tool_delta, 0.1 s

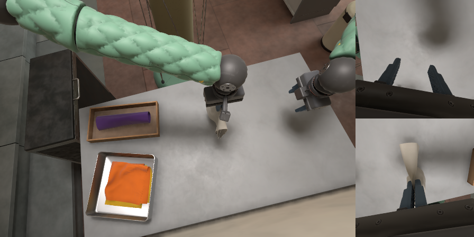R 83 627 272, 0 100 0, -99 0 -15, 4. L 354 660 301, -3 99 15, 18 16 -97, 60. Base. Camera 830, -9 93 35, 99 10 0

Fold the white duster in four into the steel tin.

R524521490500500504501 L500500500 B500500500
